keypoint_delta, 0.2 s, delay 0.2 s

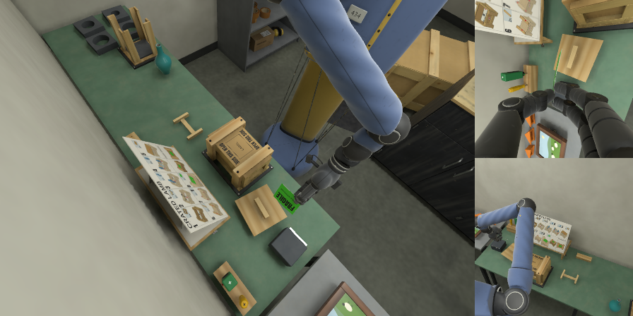R 270 737 195, -39 86 -34, 65 51 56, 0, tips 0 -9 175, 15 9 177, -15 7 178. Base. Camera 1059, 6 90 43, 100 -6 0

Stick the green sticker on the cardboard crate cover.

R432502602495497500495498499t500518490i500485493m500484492 B500500500
